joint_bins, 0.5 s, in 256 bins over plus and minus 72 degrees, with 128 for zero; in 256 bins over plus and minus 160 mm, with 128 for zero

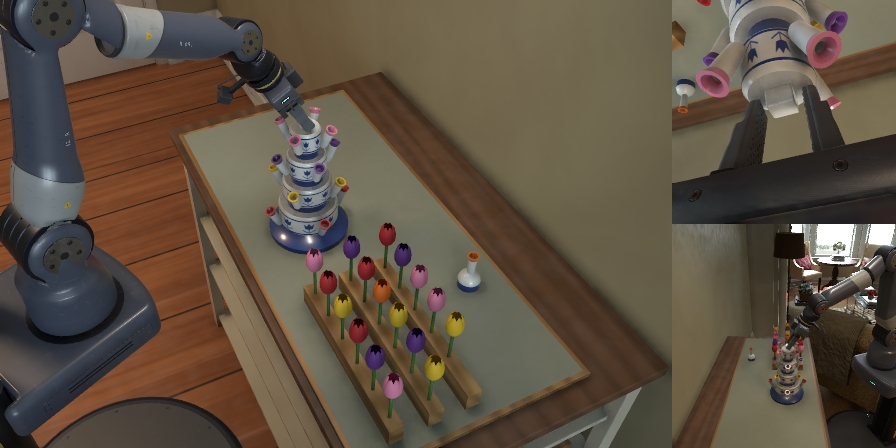R joints 7 20 94 -14 37 27, 551 -90 297, 46 -20 -86, 41 91 0, 33. Torso joints 549. Base. Camera -223 -837 1075, 54 47 -70, 65 -76 0

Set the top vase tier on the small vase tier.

129 121 128 129 136 127 80 128 128 128 128
